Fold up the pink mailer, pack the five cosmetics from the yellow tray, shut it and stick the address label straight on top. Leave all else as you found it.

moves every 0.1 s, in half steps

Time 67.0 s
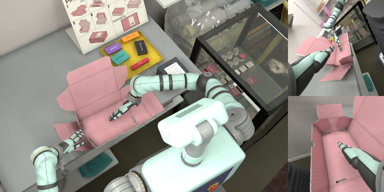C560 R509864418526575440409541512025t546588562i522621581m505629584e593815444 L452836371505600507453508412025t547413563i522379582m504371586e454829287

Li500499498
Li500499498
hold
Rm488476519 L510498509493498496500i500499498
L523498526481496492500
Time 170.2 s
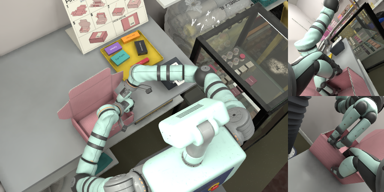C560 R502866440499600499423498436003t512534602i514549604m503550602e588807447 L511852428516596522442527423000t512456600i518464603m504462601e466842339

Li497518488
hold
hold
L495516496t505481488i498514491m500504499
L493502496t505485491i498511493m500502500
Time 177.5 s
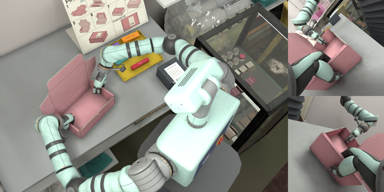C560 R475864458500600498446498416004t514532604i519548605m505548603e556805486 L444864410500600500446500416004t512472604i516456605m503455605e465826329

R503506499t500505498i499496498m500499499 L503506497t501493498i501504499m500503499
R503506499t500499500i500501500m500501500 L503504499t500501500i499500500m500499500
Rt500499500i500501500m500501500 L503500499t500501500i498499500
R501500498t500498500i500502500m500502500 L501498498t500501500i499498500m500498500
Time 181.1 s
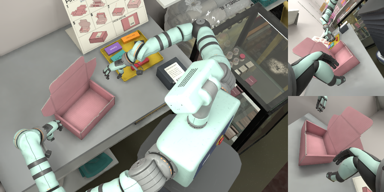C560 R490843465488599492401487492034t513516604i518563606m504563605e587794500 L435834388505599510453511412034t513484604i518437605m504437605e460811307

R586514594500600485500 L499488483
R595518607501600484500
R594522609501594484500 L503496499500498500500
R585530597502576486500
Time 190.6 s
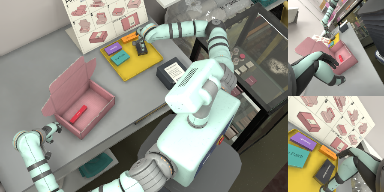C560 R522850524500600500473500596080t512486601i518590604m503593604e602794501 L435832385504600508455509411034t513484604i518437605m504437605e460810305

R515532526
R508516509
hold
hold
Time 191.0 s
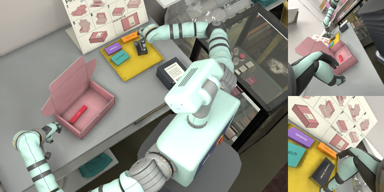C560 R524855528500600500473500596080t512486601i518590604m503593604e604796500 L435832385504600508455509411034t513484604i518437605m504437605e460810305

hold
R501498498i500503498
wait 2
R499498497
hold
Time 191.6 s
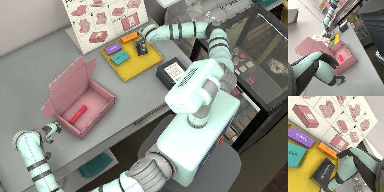C560 R524855528500600500473500596080t512486601i518590604m503593604e603796500 L435832385504600508455509411034t513484604i518437605m504437605e460810305

hold
R503496499
hold
R503512499e494502500
R503538499
R501552498
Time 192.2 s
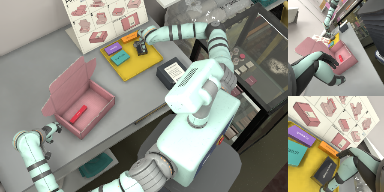C560 R524860528500600501473500596080t512486601i518590604m503593604e603797500 L435832385504600508455509411034t513484604i518437605m504437605e460810305

R501552498
R503536499
R503512499499500502500
R503500499i500504498
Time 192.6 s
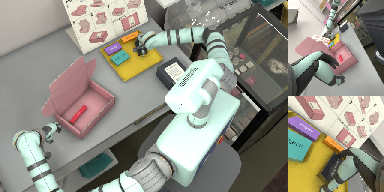C560 R523868528500600500473500596080t512486601i518591604m503593604e602802499 L435832385504600508455509411034t513484604i518437605m504437605e460810305

Ri500504498
Rt500504502i500499500m501495501
Ri500498501m501495502
Rt500504502
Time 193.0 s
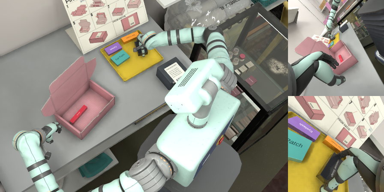C560 R524868528500600500473500596080t512487602i517590604m503591604e602802499 L435832385504600508455509411034t513484604i518437605m504437605e460810305

Rt500504502m500497501
Rm500495500
Rt500499500
Rm500495500
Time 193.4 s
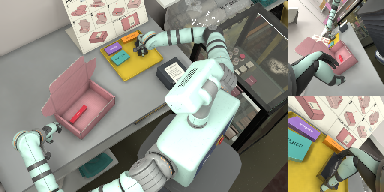C560 R524868528500600500473500596080t512489603i517589604m504584605e602802499 L435832385504600508455509411034t513484604i518437605m504437605e460810305

Rm500495500
Rm500495500
Rt500506502i500497501m500499500
Rt500514503i500492502m500498500
Rt501522504i500488503m500495500
Ri500489503m500493501
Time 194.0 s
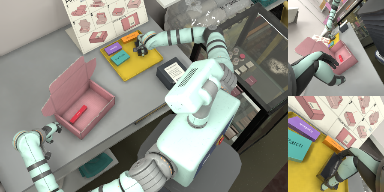C560 R524868528500600500473500596078t513493604i518585605m504583605e602802499 L435832385504600508455509411034t513484604i518437605m504437605e460810305

Rt500521503i500486503m500488500
Rm500487500
hold
Rm500489499
R501490498
R501476498
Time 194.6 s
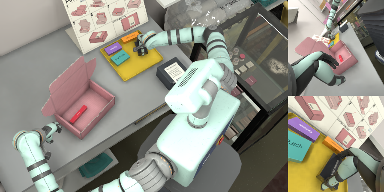C560 R523866528500600500473500596078t513492604i518584606m504582605e602802499 L435832385504600508455509411034t513484604i518437605m504437605e460810305

R497452491500498500500
R487426473500494500500
R474410454500488500500i499489502
R461408436498482499500
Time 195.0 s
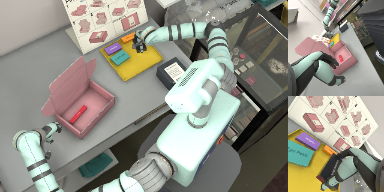C560 R519851521499600500467499594078t513492604i518584606m503582605e602796500 L435832385504600508455509411034t513484604i518437605m504437605e460810305

R451424416499478497500
R443452399501476498500e449496503
R438476389500476500500e435508499
R437490380500474500500
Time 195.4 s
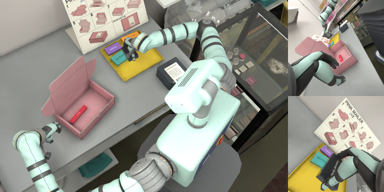C560 R506842499500600501451499587077t513492604i518584606m503582605e592794501 L435832385504600508455509411034t513484604i518437605m504437605e460810305

R435496377498474499500
R435496377498476499500
R437496380499476502500
R436496382499474502500
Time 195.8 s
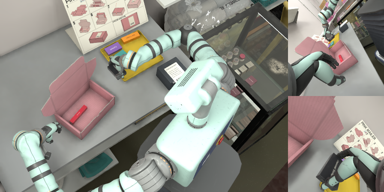C560 R493842475500600501437500577077t513492604i518584606m503582605e572800496 L435832385504600508455509411034t513484604i518437605m504437605e460810305

R430498388498474499500
R423498397500476500500
R425506410499478502500
R433520427499482502500
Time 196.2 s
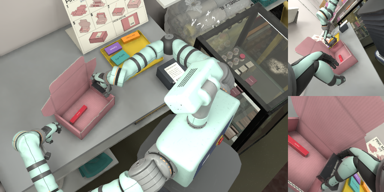C560 R477843452501600501424500565077t513492604i518584606m503582605e552803484 L434833385504600508455509411034t513484604i518437605m504437605e460810305

R453544450499488502500
R476568476
R492580493
R500580500e507534483
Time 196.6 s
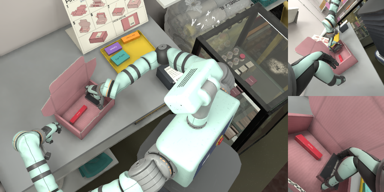C560 R469860444501600501420500560077t513492604i518584606m503582605e547810476 L435832385504600508455509411034t513484604i518437605m504437605e460810305

R503566503e507524490
R505540504
R505520504t499510502i500495501m500495500
R503506503t500501500i500499500m500499500
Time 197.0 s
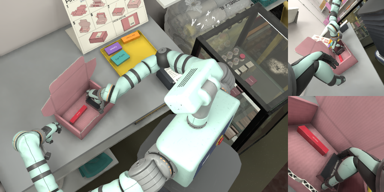C560 R469868445500600501420500560078t513492604i517584606m503582605e548814474 L434832385504600508455509411034t513484604i518437605m504437605e460810305

Rt500499500i500501500m500501500
Rt500499500i500501500m500502500
Rt500499500i500502500m500502500
Rt500499499i500501499m500503500
Rt500497499i500505497m500507499
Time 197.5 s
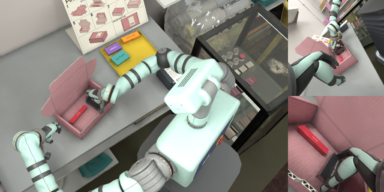C560 R469868445500600500420500560080t512489603i517587605m503584605e548814474 L434832385504600508455509411034t513484604i518437605m504437605e460810305

Ri500506496
Rt500498499i501508495
Rt500501500i501504497
Ri500500501
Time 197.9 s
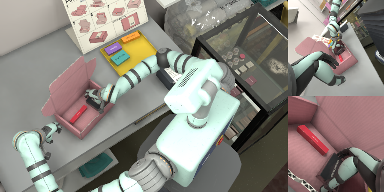C560 R469868445500600500420500560080t513487602i518593601m503591604e548814474 L434832385504600508455509411034t513484604i518437605m504437605e460810305

hold
hold
hold
hold
Ri500499500
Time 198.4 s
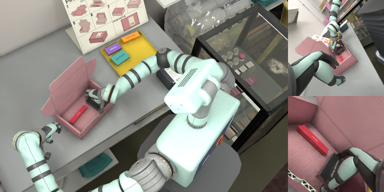C560 R469868445500600500420500560080t512488602i518591603m503591604e548814474 L434832385504600508455509411034t513484604i518437605m504437605e460810305

R504496501
R506496502
hold
hold
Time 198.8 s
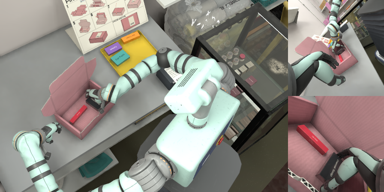C560 R469868445500600500420500560080t512488602i518590603m503591604e549814475 L434832385504600508455509411034t513484604i518437605m504437605e460810305

hold
R502480501
R502458501
R504432499
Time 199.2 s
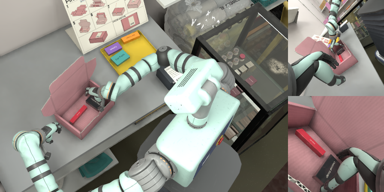C560 R469862445500600500420500560080t512488602i518590603m503591604e548813475 L434832385504600508455509411034t513484604i518437605m504437605e460810305

R510412503500498500500
R525408514500492500500e512454537
R542418526500482500500i500501500m500501500
R558444549500458500500
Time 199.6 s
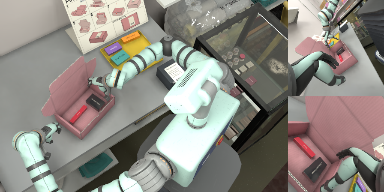C560 R475844449499600501414499551080t512488602i518591603m503591604e552804483 L434833385504600508455509411034t513484604i518437605m504437605e460810305

R569472574499434497500
R570492593499418497500
R561506607499412497500
R548512622500416500500
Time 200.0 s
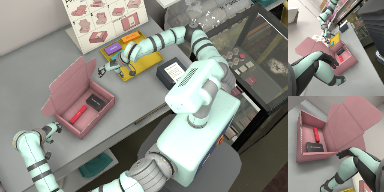C560 R488843467502600500400502500080t512488602i518591603m503592604e578798498 L435832385504600508455509411034t513484604i518437605m504437605e460810305

R535516630499424502500
R529520637499428502500
R527522636499430502500
R525528615499444502500
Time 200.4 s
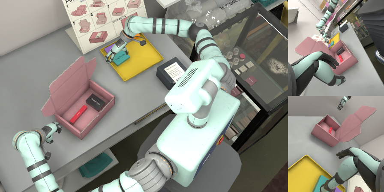C560 R495849499500600500418500442080t512488602i518591603m503592604e584798499 L435832385504600508455509411034t513484604i518437605m504437605e460810305

R520536590500464500500
R515534559502482501500
R511524533
R507512513503500499500
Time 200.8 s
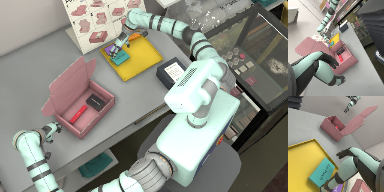C560 R498856511499600499426499433080t512488602i518591603m503592604e578802497 L435832385504600508455509411034t513484604i518437605m504437605e460810305

hold
hold
hold
hold
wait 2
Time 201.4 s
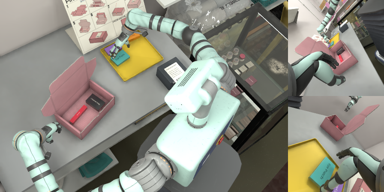C560 R498856511500600500426500433080t512488602i518591603m503592604e578802497 L435832385504600508455509411034t513484604i518437605m504437605e460810305

hold
R500526500500498500500
R500552500500496500500
R501556498500496500500
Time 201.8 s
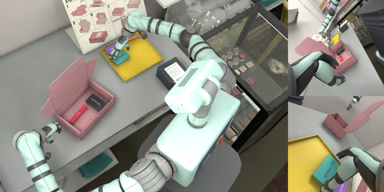C560 R498863511500600500427500431080t512488602i518591603m503592604e575805495 L435832385504600508455509411034t513484604i518437605m504437605e460810305

R501544498
R503524499
hold
hold
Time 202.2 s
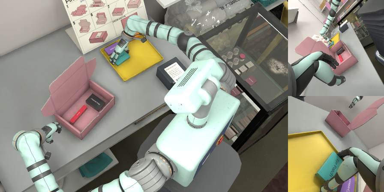C560 R498868511500600500428500431080t512488602i518592603m503592604e573808493 L435832385504600508455509411034t513484604i518437605m504437605e460810305

Rt500502501i500496502m500497501
Rt500504502i500493502m500495501
hold
Rt501500500i500501500m500495500
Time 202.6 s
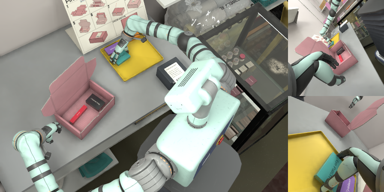C560 R497868511500600500428500431080t512487602i518586605m503587605e573808493 L435832385504600508455509411034t513484604i518437605m504437605e460810305

Rm500495500
Rm500495500
Rt500501500i500501500m500495500
Rt500506502i500496501m500499500
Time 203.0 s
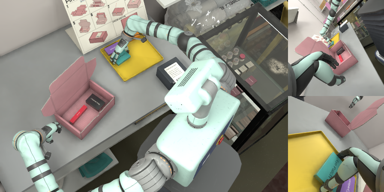C560 R498868511500600500428500431080t513487602i518588605m503583605e573808493 L435832385504600508455509411034t513484604i518437605m504437605e460810305

Rt499514504i500491503m500497501
Rt500522504i500487503m500494500
Rm500492501
Rt500521504i500488503
Rm500491500
